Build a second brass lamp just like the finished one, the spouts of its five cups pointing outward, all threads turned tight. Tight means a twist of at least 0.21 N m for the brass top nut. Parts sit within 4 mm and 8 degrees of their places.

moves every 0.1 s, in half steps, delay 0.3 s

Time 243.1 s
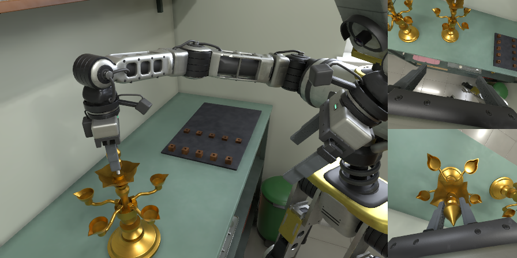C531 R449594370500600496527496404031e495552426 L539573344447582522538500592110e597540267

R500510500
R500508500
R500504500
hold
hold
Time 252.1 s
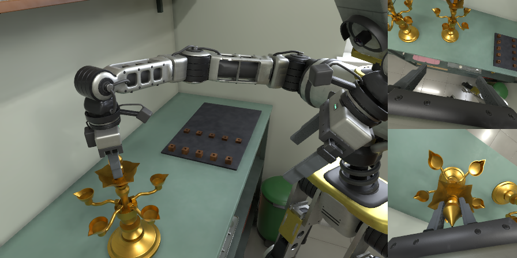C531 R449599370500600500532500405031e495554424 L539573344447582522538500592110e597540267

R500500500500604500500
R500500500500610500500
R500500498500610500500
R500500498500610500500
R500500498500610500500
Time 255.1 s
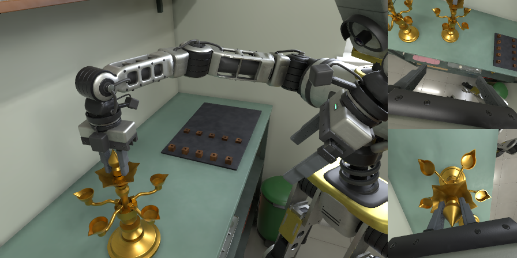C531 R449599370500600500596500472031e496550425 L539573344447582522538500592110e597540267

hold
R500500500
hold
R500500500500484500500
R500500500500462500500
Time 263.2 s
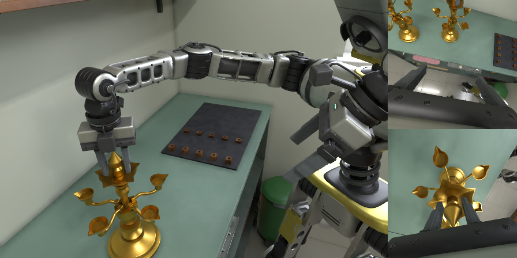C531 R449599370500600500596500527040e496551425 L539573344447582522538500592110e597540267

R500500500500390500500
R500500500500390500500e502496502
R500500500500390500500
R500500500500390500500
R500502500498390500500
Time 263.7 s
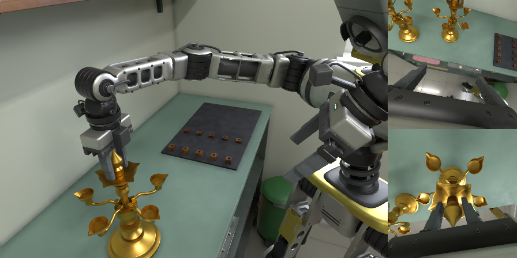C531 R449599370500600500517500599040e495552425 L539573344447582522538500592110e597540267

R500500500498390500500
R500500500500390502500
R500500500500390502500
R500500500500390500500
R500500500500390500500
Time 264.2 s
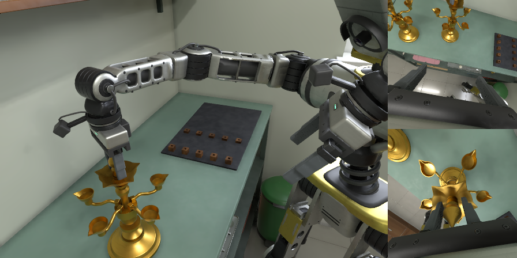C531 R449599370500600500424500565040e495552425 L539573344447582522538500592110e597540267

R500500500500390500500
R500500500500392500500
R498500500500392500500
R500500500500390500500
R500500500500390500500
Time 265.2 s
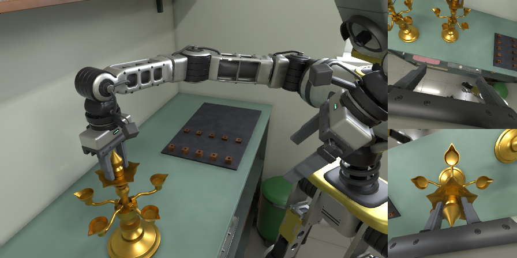C531 R449599370500600500467500406040e495554425 L539573344447582522538500592110e597540267

R500500500500456500500
R500500500500482500500
R500500500500496500500
hold
R500500500500500500460
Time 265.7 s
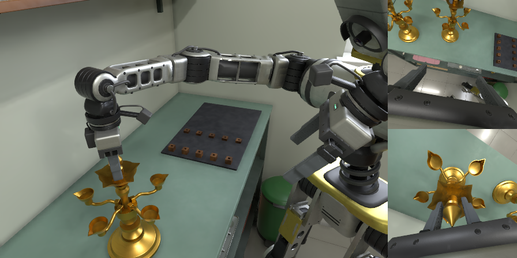C531 R449599370500600500533500406040e495554425 L539573344447582522538500592110e597540267

hold
hold
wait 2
R500500500500514500500
R500500500500536500500
R500500500500564500500
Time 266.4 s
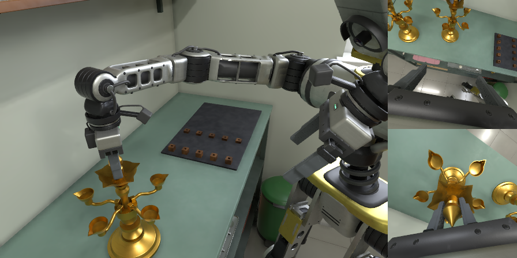C531 R449599370500600500533500406031e495554425 L539573344447582522538500592110e597540267

R500500500500592500500
R500500500500606500500e500490500
R500500500500608500500
R500500498500610500500
R500500498500610500500
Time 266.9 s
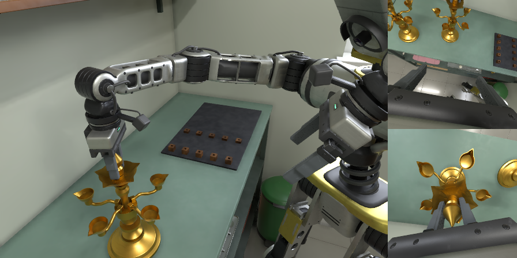C531 R449599370500600500489500401031e495554425 L539573344447582522538500592110e597540267

R500500498500610498500
R500500498500610498500
R498500498500610498500
R498500498500610498500
R498500498500610500500
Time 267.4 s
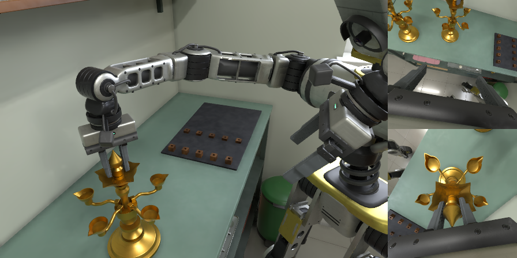C531 R449600370500600499405500467031e495553426 L539573344447582522538500592110e597540267

R498500498500610500500
R498500498500610498500
R496500498500610498500
R496500498500610500500
R496500498500610500500
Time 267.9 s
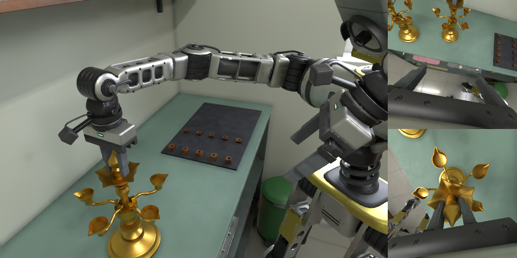C531 R449600370500600500423500564031e495552425 L539573344447582522538500592110e597540267

R496500498500610500500
R496500500500612500500
R496500500500612500500
R496500500500610500500
R496500500500610500500
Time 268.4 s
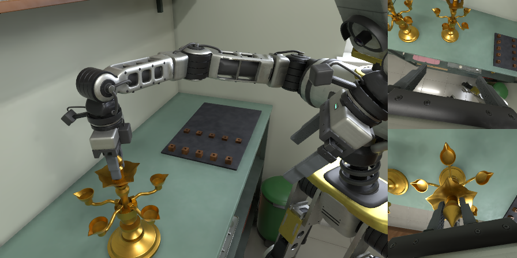C531 R450600370500600500515500599031e495552425 L539573344447582522538500592110e597540267

R496500502502610500500e502490496
R496500502502610500500
R498500502500610500500
R498500502500596500500
R498500502500574500500
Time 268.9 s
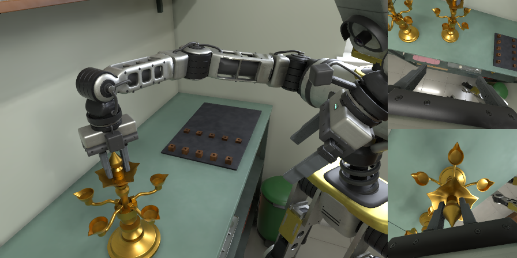C531 R449600370500600500592500539031e496550425 L539572344447582522538500592110e597540267

R498500502500546500500
hold
R498500502500504500500
hold
R500500502500500500510
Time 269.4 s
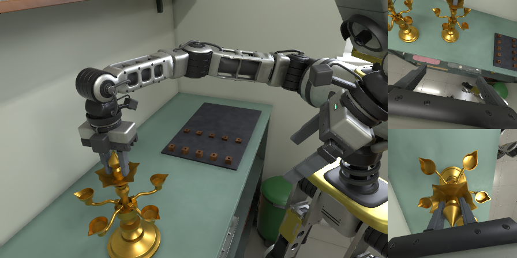C531 R449600370500600500597500474031e496550425 L539573344447582522538500592110e597540267

R500500502500500500509
hold
R500500500500484500500
R500500500500462500500
R500500500500436500500
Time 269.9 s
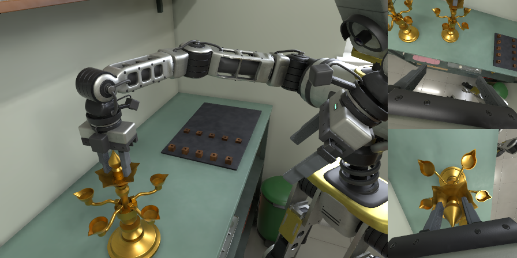C531 R449600370500600500596500472040e496550425 L539573344447582522538500592110e597540267

R500500500500410500500
R500500500500394500500
R500500500500390500500
R500500500500390500500
R500500500500390500500
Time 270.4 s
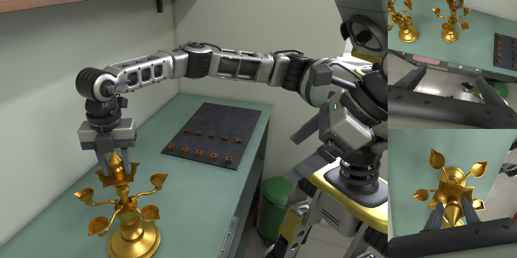C531 R449600370500600500596500527040e495551425 L539573344447582522538500592110e597540267

R500500498500390500500
R500500498500392500500
R500500500500392500500
R500500500500390502500
R500500500500390502500
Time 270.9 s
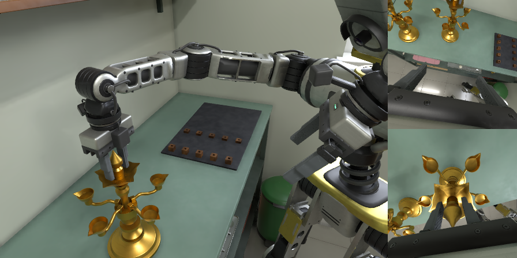C531 R449600370500600500527500596040e495552425 L539573344447582522538500592110e597540267

R500500500500390500500
R500500500500390500500
R500500500500390500500
R500500500500390500500
R500500500500390500500
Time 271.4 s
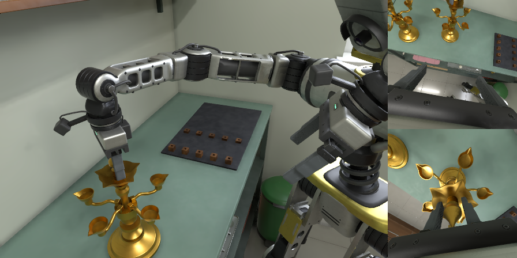C531 R449600370500600500432500573040e495553425 L539573344447582522538500592110e597540267

R500502500500390500500
R500502500500390500500
R500500500500390500500
R500498500500390500500
R500500500500390500500
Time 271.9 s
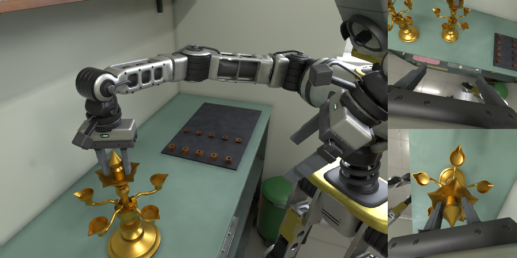C531 R449600370500600500402500479040e495554425 L539573344447582522538500592110e597540267

R500500500500390500500
R500500500500390500500
R500500500500392500500
R500500500500406500500
R500500500500428500500
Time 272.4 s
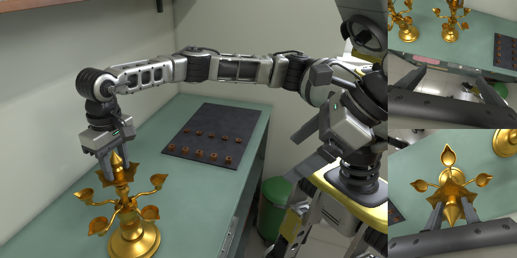C531 R449600370500600500467500405040e495554425 L539573344447582522538500592110e597540267

R500500500500454500500
hold
hold
R500500500500500500460
hold
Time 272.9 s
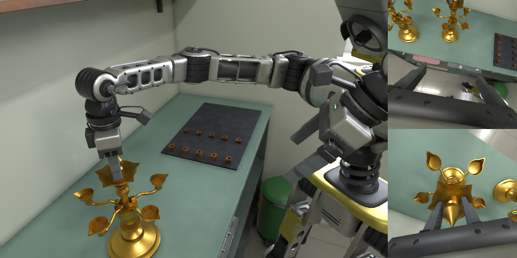C531 R449600370500600500532500405040e495555425 L539573344447582522538500592110e597540267

hold
hold
hold
R500500500500514500500
R500500500500536500500
R500500500500564500500e500490498
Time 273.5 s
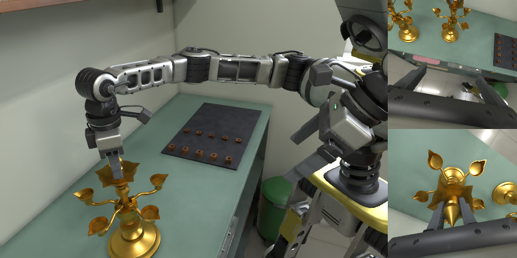C531 R449600370500600500533500406031e495555425 L539573344447582522538500592110e597540267

R500500500500588500500
R500500500500602500500
R500500500500608498500
R500500500500608498500
R500500498500608500500
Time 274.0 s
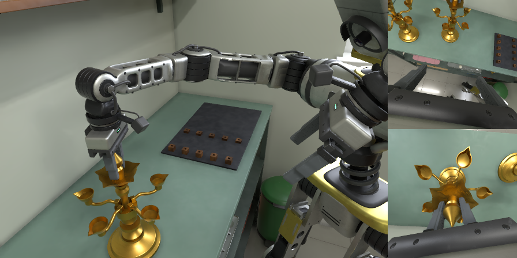C531 R449600370500600500470500404031e495553425 L539573344447582522538500592110e597540267

R498500498502608500500
R498500498502608500500
R498500498500608500500
R498500498500608500500
R498500498500608500500
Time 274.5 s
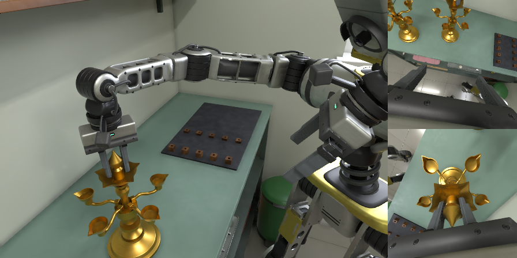C531 R449600370500600500403500474031e495553425 L539573344447582522538500592110e597540267

R498500498500608500500
R498500498500608500500
R498500498500610500500
R496500498500610500500
R496500498500608500500
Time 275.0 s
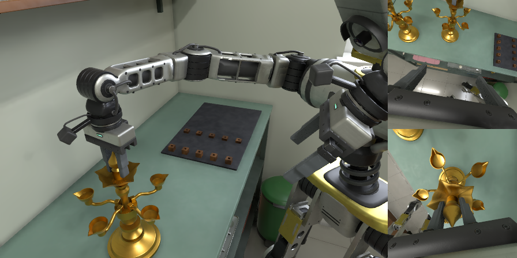C531 R449600370500600500427500568031e495553425 L539573344447582522538500592110e597540267

R496500498500608500500
R496500500500608500500
R496500500500608500500e502490498
R496500500500608500500
R496500500500592500500
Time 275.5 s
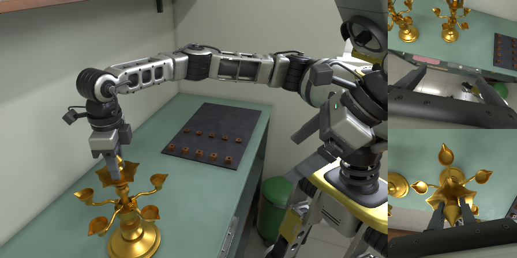C531 R450600370500600500519500598031e495552425 L539573344447582522538500592110e597540267

R496500500500566500500
R498500500500550500500
R500500498500544500500
R500500498500544500500
R498500498500544500500
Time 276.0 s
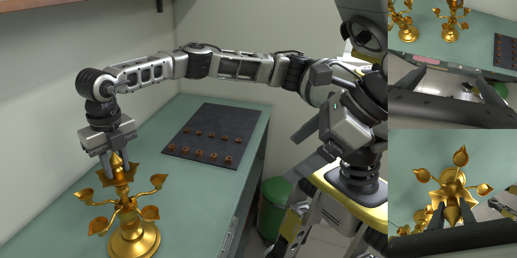C531 R449600370500600500579500561031e496551425 L539573344447582522538500592110e597540267

R498500498500544500500
R498500498500544500500
R498500498500544500500
R498500498500544500500
R498500498500544502500
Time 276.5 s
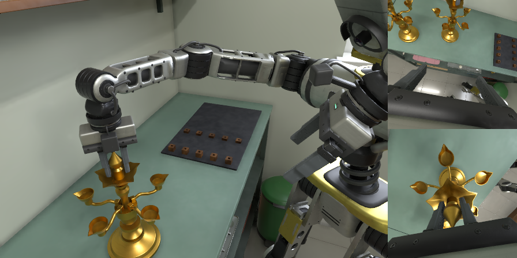C531 R449600370500600500596500530032e496551425 L539573344447582522538500592110e597540267

R498500498500544502500
R498500500500544500500
R498500500500544500500
R498500500500534500500
hold
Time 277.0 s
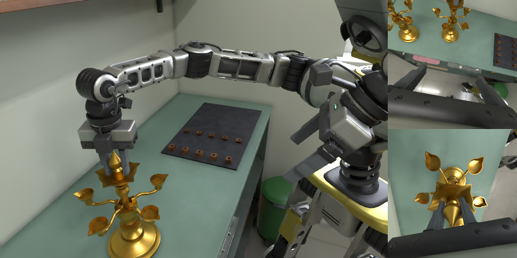C531 R449600370500600500599500487031e496550425 L539573344447582522538500592110e597540267

hold
R498502502500502500513
hold
hold
hold
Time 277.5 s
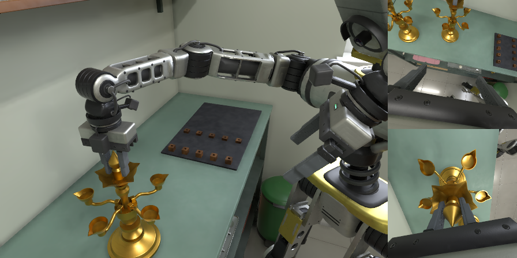C531 R449600370500600500596500473031e496550425 L539573344447582522538500592110e597540267

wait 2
R502496498500500500526
R502490500
R500482504
R497476510
R497478522496500502500
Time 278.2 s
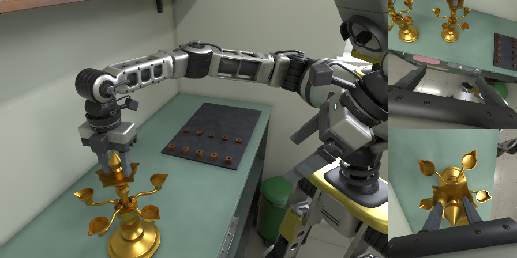C531 R449600370500600500596500472059e496550425 L539573344447582522538500592110e597540267

R496480538492500501500
R493484558490500503500
R492490570487500505500
R491494579485500504500
R490496583483500504500
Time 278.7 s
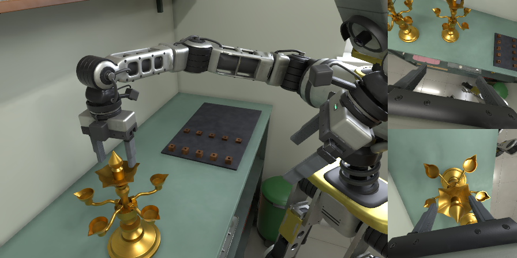C531 R448594376499600496596500472070e496548435 L539573344447582522538500592110e597540267

R490496585483500504500
R492496582485500504500
R494496572488500503500
R493496558490500503500
R495498540492500501500
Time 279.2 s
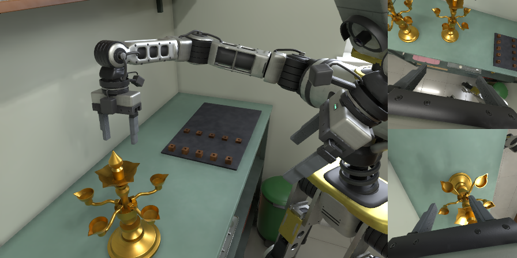C531 R446593396495598483596500472070e499550456 L539573344447582522538500592110e597540267

R497500526
R499500512498500500500
R500500504
hold
hold
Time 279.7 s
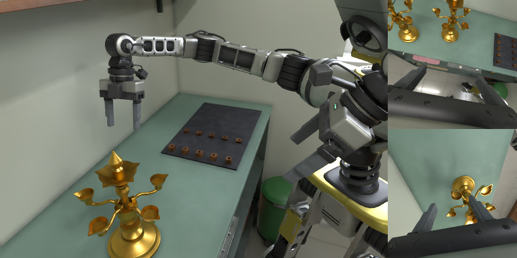C531 R445592410493596475596500472070e504553469 L539573344447582522538500592110e597540267

hold
hold
hold
hold
hold
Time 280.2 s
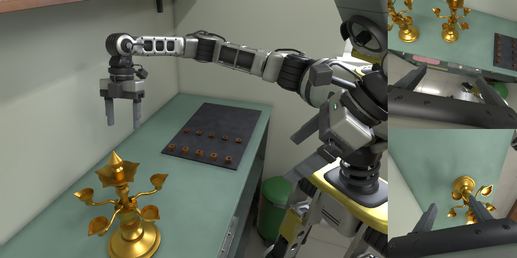C531 R445592410493596474596500472070e504553469 L539573344447582522538500592110e597540267

hold
hold
hold
hold
hold
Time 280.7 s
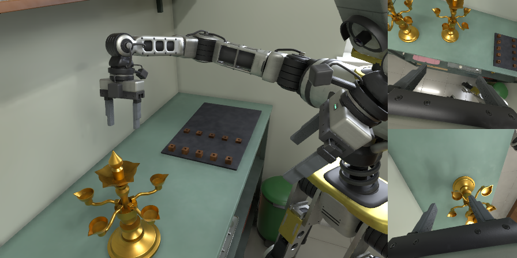C531 R445592410493596474596500472070e504553469 L539573344447582522538500592110e597540267

done
